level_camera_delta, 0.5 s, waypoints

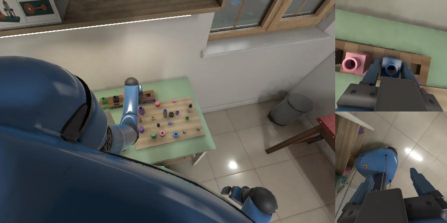R 304 760 -13, 0 100 0, 82 0 -57, 94. L -221 816 631, -8 91 40, 98 0 21, 53. Base. Head 30 59. Camera 891, 0 86 51, 100 0 0

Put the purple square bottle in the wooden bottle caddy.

R500500500 L502480497499502500500 B500500500
